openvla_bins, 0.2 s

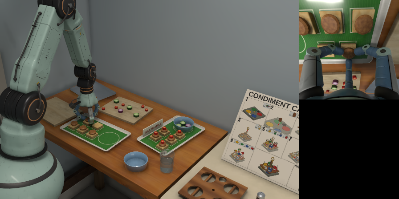R -282 95 1576, -2 88 48, -39 -45 81, 28, tips 0 -23 131, 19 11 132, -18 10 131. Base. Camera 1663, 3 -88 -48

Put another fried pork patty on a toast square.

128 128 128 128 128 128 74 128 125 129 132 130 128 124 131 129 128 128 128
